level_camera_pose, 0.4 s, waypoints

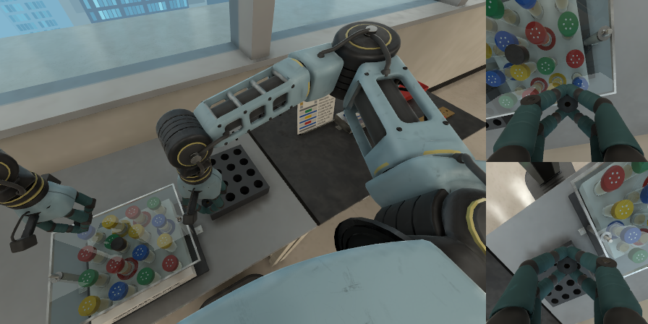R -84 430 196, 1 100 0, -100 1 4, 0, tips 19 -5 130, 19 7 130, -19 11 130, -19 -10 131. L -366 436 154, 0 100 1, -97 0 -24, 0, tips 20 4 130, 19 -4 131, -19 -4 131, -19 6 131. Base. Camera 613, 0 81 59, 100 0 0
R479608299501600500400501504000t500500500i500500500m500500500r500500500 L409609289500600501403500476000t500500500i500500500m500500500r500500500 B500500500

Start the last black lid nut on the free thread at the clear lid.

R463608299500600500401500489000t500510496i500483491m500483492r500518491 L397608271500600500430500429000t498488494i500520489m500518489r500481489
